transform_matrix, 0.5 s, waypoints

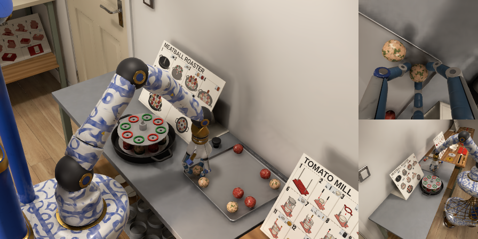R 527 1 25, -1 1 -100, -1 100 1, 36, tips 0 -25 147, 23 13 147, -23 13 147. Base. Camera -262 -990 1235, 46 65 -61, 82 -58 0
matrix: -1.000 -0.009 -0.015 0.527 -0.010 1.000 0.015 0.001 0.015 0.015 -1.000 0.025; gripper: 0.036; thumb: 0.000 -0.025 0.147; index: 0.023 0.013 0.147; middle: -0.023 0.013 0.147
base: 0.000 0.000 0.000

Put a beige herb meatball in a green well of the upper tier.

matrix: -1.000 -0.010 -0.014 0.525 -0.010 1.000 0.015 0.006 0.013 0.015 -1.000 0.042; gripper: 0.018; thumb: 0.000 -0.016 0.143; index: 0.011 0.007 0.142; middle: -0.011 0.007 0.142
